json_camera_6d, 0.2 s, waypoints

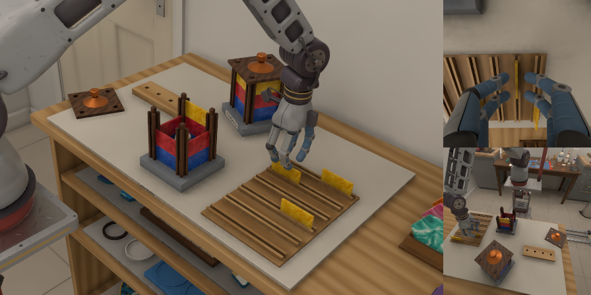R 148 20 1190, -5 82 57, 67 -39 62, 24, tips 19 -20 146, 18 20 146, -18 20 146, -18 -21 147. Camera 1624, 5 -82 -57
{"arm": {"position": [0.148, 0.020, 1.190], "rotation": [-0.736, -0.421, 0.531, 0.675, -0.392, 0.625], "gripper": 0.024, "thumb": [0.019, -0.020, 0.146], "index": [0.018, 0.020, 0.146], "middle": [-0.018, 0.020, 0.146], "ring": [-0.018, -0.021, 0.147]}}

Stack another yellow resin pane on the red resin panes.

{"arm": {"position": [0.148, 0.030, 1.195], "rotation": [-0.736, -0.421, 0.531, 0.675, -0.392, 0.625], "gripper": 0.018, "thumb": [0.019, -0.017, 0.146], "index": [0.018, 0.016, 0.146], "middle": [-0.018, 0.017, 0.146], "ring": [-0.018, -0.017, 0.147]}}
